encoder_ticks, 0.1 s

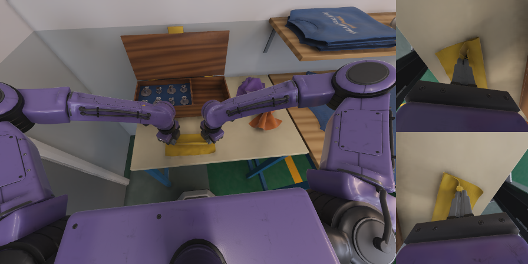R joints 110 33 58 121 -65 -75 -17, 388 -90 40, 0 0 -100, -86 -51 0, 2. L joints 111 31 56 118 -63 -73 -20, 401 86 39, 0 0 -100, 86 -51 0, 2. Torso joints 698. Base. Head -6 60. Camera 116 -7 607, 49 -5 -87, -10 -100 0
3296,2424,2704,3423,1308,1193,1850,2,3314,2396,2683,3388,1333,1221,1815,2,698,0,0,2048,1984,2733

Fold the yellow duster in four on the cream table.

3286,2421,2699,3437,1285,1202,1838,2,3306,2398,2677,3405,1308,1230,1802,1,698,0,0,2048,1983,2732
